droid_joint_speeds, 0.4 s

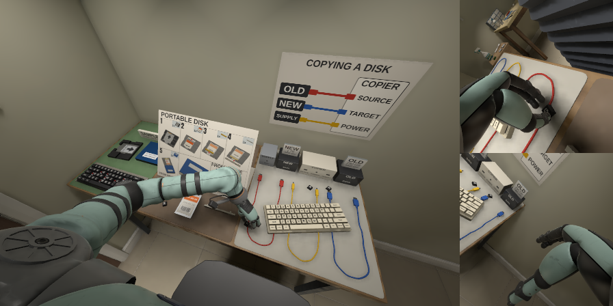R joints -18 53 47 129 103 -107 39, 299 -480 242, 0 0 -100, 100 0 0, 81, tips 13 -10 103, 18 89 104, 3 90 105. L joints 37 36 -55 103 99 -78 -31, 332 48 22, 0 0 -100, 32 95 0, 16, tips 13 -26 103, 20 -55 105, 5 -55 105. Torso joints 299. Base. Head 19 43. Camera 106 25 628, 64 23 -73, 32 -95 -2

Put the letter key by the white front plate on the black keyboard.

[0.00, 0.00, -0.01, 0.00, 0.00, 0.00, 0.00, 0.00, 0.000, 0.000, 0.000, 0.000, 0.000, 0.000, 0.000, 0.000, 0.000, -0.03, -0.03, -0.01, -0.06, -0.03, 0.03, -0.07, 0.72, 0.000, 0.000, 0.000, 0.001, 0.000, -0.002, 0.000, 0.000, 0.000, 0.000, 0.000, 0.000, 0.000, 0.00, 0.00]
